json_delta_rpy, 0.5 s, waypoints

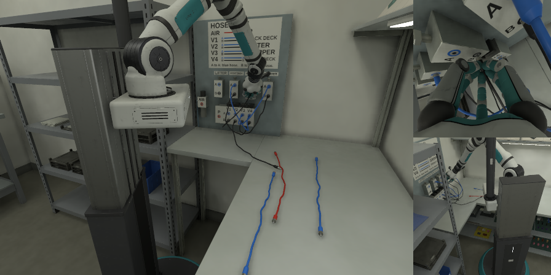R 487 576 271, 4 72 -69, -41 -62 -67, 12, tips 0 -13 147, 12 -4 146, 9 11 147, -9 11 147, -12 -4 147. Base. Camera 224 -713 530, 1 93 -37, 100 -2 -2

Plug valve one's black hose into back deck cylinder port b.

{"arm": {"position": {"x": -0.6, "y": 1.2, "z": 0.7}, "rotation": {"roll": 4.2, "pitch": -1.3, "yaw": -2.0}, "grip": 0.00, "thumb": {"thumb_x": 0.0, "thumb_y": 0.2, "thumb_z": -0.1}, "index": {"index_x": 0.0, "index_y": 0.2, "index_z": -0.1}, "middle": {"middle_x": -5.9, "middle_y": -2.9, "middle_z": -2.5}, "ring": {"ring_x": 7.3, "ring_y": -3.8, "ring_z": -3.0}, "little": {"little_x": 0.1, "little_y": 0.2, "little_z": -0.1}}}
